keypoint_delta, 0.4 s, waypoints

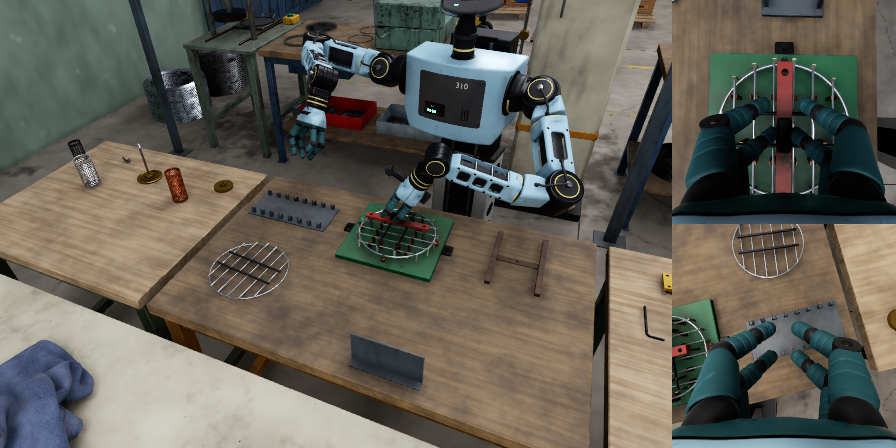R -135 667 1201, -33 84 -43, -79 0 62, 15, tips 19 -16 131, 19 16 131, -19 16 131, -19 -16 131. L 114 776 1036, -46 86 22, 41 -1 91, 28, tips 19 22 131, 19 -22 131, -19 -13 130, -19 14 130. Base. Camera 871, -3 61 79, 100 6 0

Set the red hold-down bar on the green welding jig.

R500500500497500503504500497t500500500i500500500m500501500r500500500 L500519499498500497502501505t500500500i500500500m500515494r500486494 B500500500
